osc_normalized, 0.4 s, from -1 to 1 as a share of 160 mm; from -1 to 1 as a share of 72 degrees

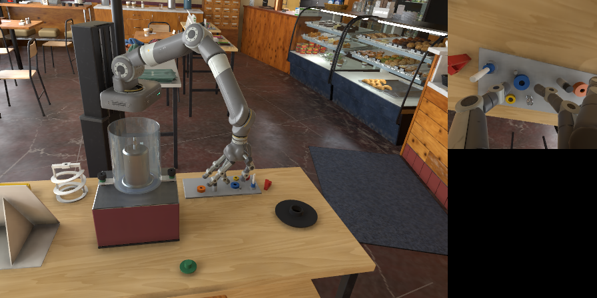R 646 -249 49, -1 -1 -100, -83 -55 2, 47, tips 0 -36 176, 30 125 157, 0 34 178, -30 125 157. Base. Camera 800 -1384 787, -16 87 -47, 97 21 6

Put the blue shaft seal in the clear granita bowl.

[0.001, -0.003, -0.106, 0.000, 0.000, 0.000, 0.38, 0.000, 0.000, 0.000, 0.000, 0.000, 0.000, 0.000, 0.000, 0.000, 0.000, 0.000, 0.000, 0.000, 0.000, 0.000]
